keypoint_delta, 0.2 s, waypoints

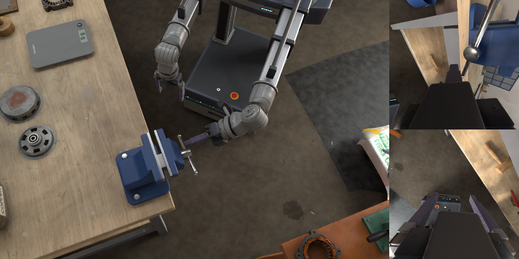R -69 1045 616, 0 100 0, -91 0 41, 80. L -6 946 373, -81 58 -11, -55 -81 -20, 0. Camera 1834, 2 91 41, 100 -2 0

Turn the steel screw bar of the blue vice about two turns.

R500500500 L501487507485472506481474504
